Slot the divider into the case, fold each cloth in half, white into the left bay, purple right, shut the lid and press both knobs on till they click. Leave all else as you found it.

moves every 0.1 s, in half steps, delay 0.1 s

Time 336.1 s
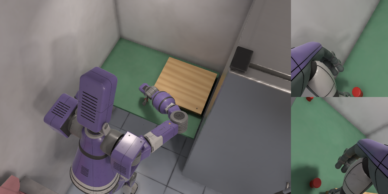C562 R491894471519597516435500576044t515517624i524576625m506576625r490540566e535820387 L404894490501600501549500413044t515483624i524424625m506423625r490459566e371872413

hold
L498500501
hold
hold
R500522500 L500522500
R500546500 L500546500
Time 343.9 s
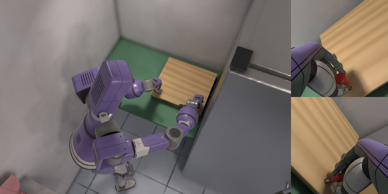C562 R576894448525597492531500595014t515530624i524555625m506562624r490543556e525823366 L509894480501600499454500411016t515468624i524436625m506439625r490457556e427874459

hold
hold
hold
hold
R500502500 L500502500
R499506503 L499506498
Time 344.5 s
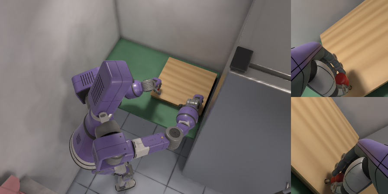C562 R576894448525597492531500595014t515530624i524555625m506562624r490543556e525823366 L509894480501600499454500411016t515468624i524436625m506439625r490457556e427874459

R498510504 L499510498
R496512505 L496512498
R498512504 L496512498
R499510503 L497512499
R501510502 L500510500
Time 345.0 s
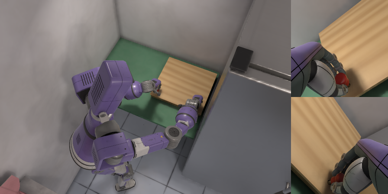C562 R576897449525597492531500595014t515530624i524555625m506562624r490543556e524825368 L509897479501600499454500411016t515468624i524436625m506439625r490457556e426874458

R500510500 L500510500
R500510500 L500510500
R500510500 L500510500
R498512501 L500510500
R500512500 L500510500m500503499
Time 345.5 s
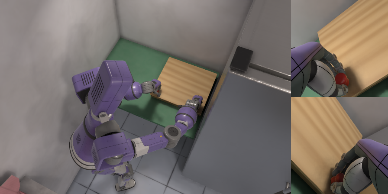C562 R576900449525597492531500595014t515530624i524555625m506562624r490543556e523826369 L509899480501600499454500411016t515468624i524436625m506439625r490457556e425875458

R500510500 L500510500
R500506500 L500508500
hold
Lt501490497i499507498m500504499
Rt500516495m500492497
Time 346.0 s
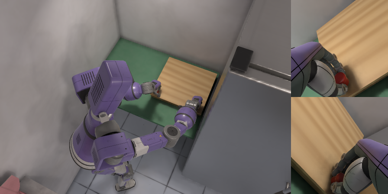C562 R576901449525597493530500595014t515530624i524555625m506562624r490543556e522827370 L509901480501600499454500411014t515467624i524436625m506439625r490457556e424875457

Rt500513496i499495498m500493497 Lt501492498i499506498m500503499
Rt500506499i499498499m500497499 L501498497t501497499i499503499m500501499
R499500498t501500500i500501500m499500500 Lt500501500i500499500m500499500
R499498498t501499500i500501500m500501500 L502496499t500501500i500499500m500499500
R502496499t500498500i500502500m500502500 L500496500t500502500i500498500m500498500
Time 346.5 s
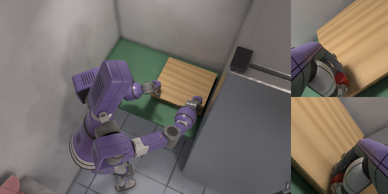C562 R576901449525597492531500595017t515529624i524557625m505563625r490543556e523827370 L509901480501600499454500411017t515468624i524435625m506438625r490457556e424875457

Rt500498500i500502500m500502500 L500496500t500502500i500498500m500498500
R500494500t500496500i500505500m500504500 L500496500t500505500i500496500m500495500
R498486501t500495500i500513500m501506500r500498505 L500486500t500506500i500496500m500494500r500502505
R501474502t500497500i500510500r500497506 L500474500t501505500i500498500r500501505
R505468508m501502501r500497507 L504468509r500501506
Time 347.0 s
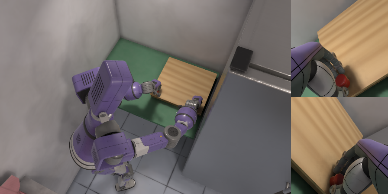C562 R576898449525597492530500595031t515524624i524569625m506570625r490541560e524826369 L509898479501600499454500411029t515474624i524430625m506432625r490459560e425875458

R506468517r500499505 L510470520t500502500r500501505
R510480522r500500504 L513482525m501499500r500501505
R510492522 L512494526
R507510515 L509508521
R503514508 L505514511
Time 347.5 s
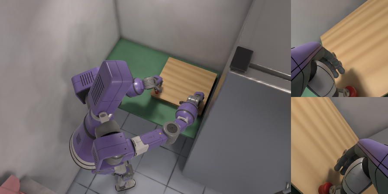C562 R578894453525597492530500595032t515523624i524570625m506570626r490540566e522824374 L511894484501600499454500411031t515476624i524430625m507430625r490460566e429873460

R499514503 L502512503
hold
hold
Rt501501500
hold
R502508499 L500506500
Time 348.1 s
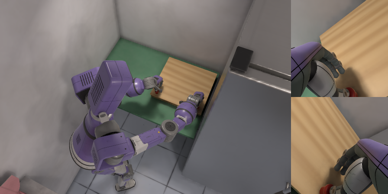C562 R578896454525597492531500595032t514523624i524570625m506570626r490540566e520826377 L512896485501600499454500411031t515476624i524430625m507430625r490460566e429873460

R502514499 L500510500
R502520499 L500516500
R502526499t502502500 L500522500t500500501
R502530499 L500528500
R503534498t504502500 L501532502t500501501
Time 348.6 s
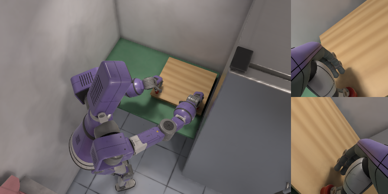C562 R577896454525597492531500595033t512522624i524570625m506570626r490540566e518826379 L512896485502600499454500411030t515476624i524430625m507430625r490460566e428873460

R505534497t506504501 L502534503
R506536498
R508536497t507504501 L501534502
Rt508505501
Rt510506500
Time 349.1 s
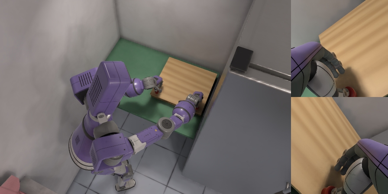C562 R577896454525596491531501595034t510521624i524570625m506570626r490540566e516826382 L511896485502600498454499411030t515475624i524430625m507430625r490460566e429873460

Rt511507500 Lt501503502
R508532495t512505500i500503500m500502499 L502530503t501506502i500497500m500497500
R507498496t512498501i500508500m500508500 L503498505t501513502i500491500m500491500
R502454496507498500500t513490501i500513500m500513500 L502454506505500504500t501522501i500486500m500486500
R483418496508496502500t512483501i500514500m500514500 L486418511507506500500t500527500i500487500m500487500
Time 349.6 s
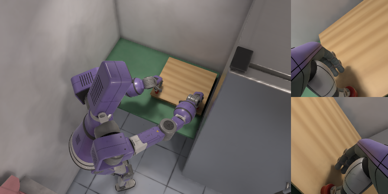C562 R578894454524597491530501595044t521519625i524578625m507578625r490540566e522825375 L512894486499600498454498411050t516486625i524421625m507421625r490460566e430874461

R458404487505492504500t498487500i500509500 L458408520506512498500t499510499
R435428485501490509500t492493499e530452440 L437432524504518500500t499499499
R435448487499488510500t492498499e522460453 L435452528502520499500
R444466491497490509500 L447466525500518500500
R456472490497492507500 L457474518500514500500t500499500
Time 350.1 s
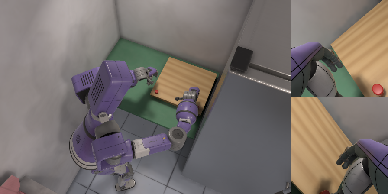C562 R564875451520598494522501597065t516507624i524587625m507587625r490540566e530813360 L498876492501600501442502419065t515494624i524414625m507414625r490460566e421870469

R472486494 L475486509500508500500
hold
R498504501
hold
hold
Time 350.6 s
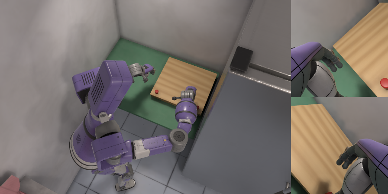C562 R561873451519598494521502598065t515507624i524587625m507587625r490540566e530811359 L495874493502600501439502421065t515494624i524414625m507414625r490460566e418869471

hold
hold
R498506501 L497506499
hold
hold
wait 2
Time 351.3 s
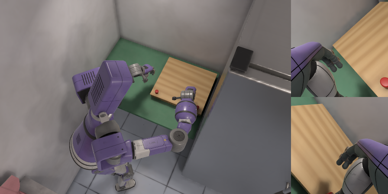C562 R561873451519598494521502598065t515507624i524587625m507587625r490540566e530812359 L495874493502600501439502421065t515494624i524414625m507414625r490460566e417869470

hold
hold
hold
hold
hold
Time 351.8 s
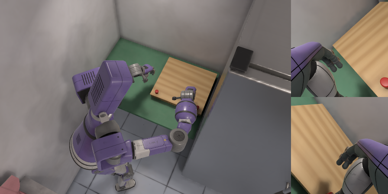C562 R561874451519598494521502598065t515507624i524587625m507587625r490540566e530812359 L495874493502600501439502421065t515494624i524414625m507414625r490460566e417869470

hold
hold
hold
hold
hold
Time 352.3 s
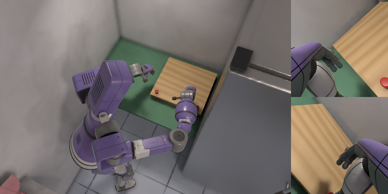C562 R561874451519598494521502598065t515507624i524587625m507587625r490540566e530812359 L495874493502600501439502421065t515494624i524414625m507414625r490460566e417869470

done
